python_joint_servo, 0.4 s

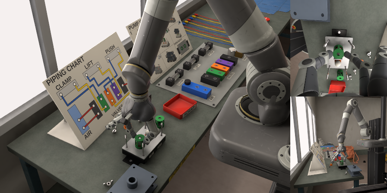R joints -15 29 -5 134 3 20 4, 429 69 865, 0 0 -100, 100 -9 0, 33, tips 0 -30 176, 30 119 162, 0 26 178, -30 121 160. Torso joints 802. Camera 7 796 1671, 39 -70 -60, -88 -48 0
arm.servo_j([-0.264, 0.509, -0.084, 2.336, 0.050, 0.349, 0.062])
arm.gripper.move(0.033)
arm.move_thumb(0.000, -0.030, 0.176)
arm.move_index(0.030, 0.119, 0.162)
arm.move_middle(0.000, 0.026, 0.178)
arm.move_ring(-0.030, 0.121, 0.160)
torso.move(0.802)

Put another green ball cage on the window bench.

arm.servo_j([-0.275, 0.469, -0.095, 2.341, 0.032, 0.390, 0.059])
arm.gripper.move(0.019)
arm.move_thumb(0.000, -0.027, 0.175)
arm.move_index(0.030, 0.115, 0.165)
arm.move_middle(0.000, 0.021, 0.177)
arm.move_ring(-0.030, 0.113, 0.167)
